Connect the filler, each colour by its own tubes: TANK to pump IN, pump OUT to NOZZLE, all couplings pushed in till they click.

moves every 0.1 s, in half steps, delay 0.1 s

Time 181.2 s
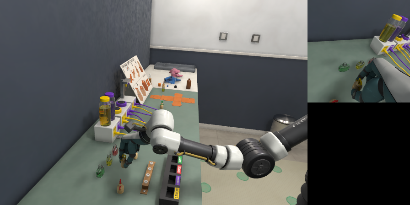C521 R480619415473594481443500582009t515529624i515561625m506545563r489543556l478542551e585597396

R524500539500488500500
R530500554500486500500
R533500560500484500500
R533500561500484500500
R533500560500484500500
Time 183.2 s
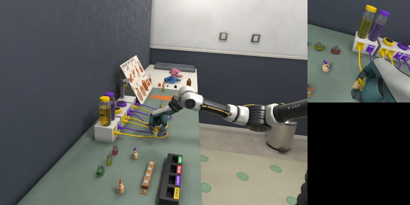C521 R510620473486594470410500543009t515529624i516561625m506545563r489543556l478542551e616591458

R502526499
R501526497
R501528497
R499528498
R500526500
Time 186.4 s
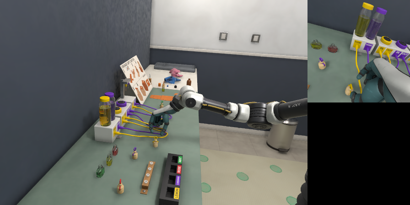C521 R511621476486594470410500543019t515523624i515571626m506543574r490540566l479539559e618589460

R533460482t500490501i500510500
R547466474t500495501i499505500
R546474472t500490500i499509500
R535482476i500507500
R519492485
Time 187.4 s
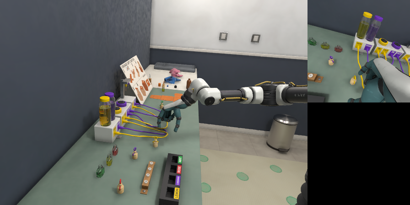C521 R522611470486594470410500543042t515508624i515586626m506543574r490540566l479539559e633570475

R499502498
hold
hold
hold
hold
hold
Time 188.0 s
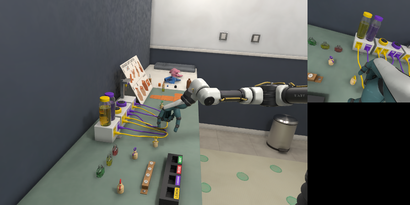C521 R522611470486594470410500543042t515508624i515586626m506543574r490540566l479539559e633571475

hold
hold
hold
hold
hold
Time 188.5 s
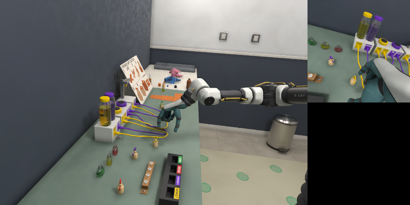C521 R522611470486594470410500543042t515508624i515586626m506543574r490540566l479539559e633571475

done
